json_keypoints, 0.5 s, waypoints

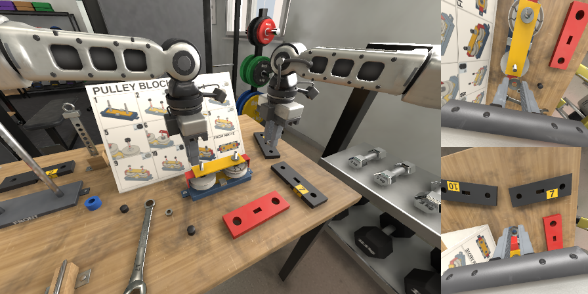R 517 -150 122, 0 0 -100, -91 -42 0, 16. L 434 66 131, 1 0 -100, -91 -42 0, 24. Base. Head 0 36. Camera 128 -1 378, 81 0 -58, -1 -100 0
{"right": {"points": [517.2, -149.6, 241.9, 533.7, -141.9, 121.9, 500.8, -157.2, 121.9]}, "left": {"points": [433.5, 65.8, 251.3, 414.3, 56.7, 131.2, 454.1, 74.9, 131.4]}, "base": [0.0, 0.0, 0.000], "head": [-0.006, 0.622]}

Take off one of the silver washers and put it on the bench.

{"right": {"points": [410.2, -57.7, 242.7, 419.1, -53.3, 122.7, 400.7, -61.8, 122.7]}, "left": {"points": [355.2, 183.0, 249.5, 346.3, 178.6, 129.4, 364.8, 187.0, 129.5]}, "base": [-0.2, 0.0, 0.000], "head": [-0.004, 0.621]}
